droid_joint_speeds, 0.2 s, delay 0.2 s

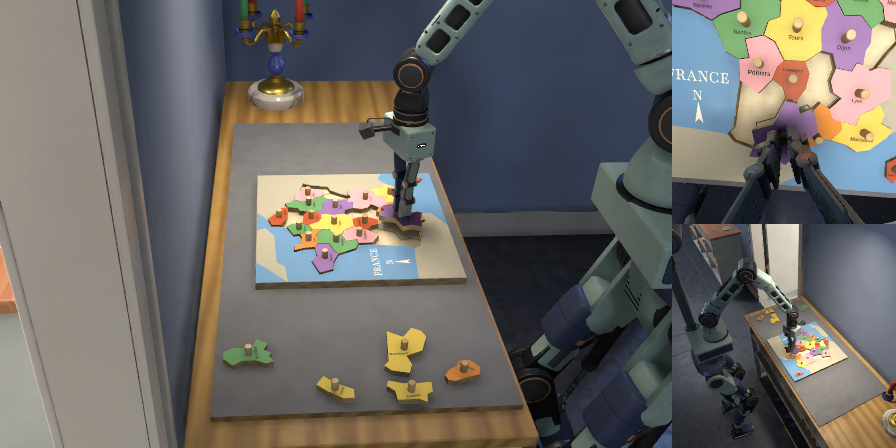R joints 31 35 6 113 -6 32 -41, 434 -193 876, 0 0 -100, 34 -94 0, 10. Torso joints 385. Base. Camera 681 1034 1650, -8 -83 -55, -100 8 3

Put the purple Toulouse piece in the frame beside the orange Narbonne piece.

[-0.01, 0.06, -0.01, 0.01, -0.01, -0.07, 0.01, 1.00, 0.000, 0.000, 0.000, 0.00]
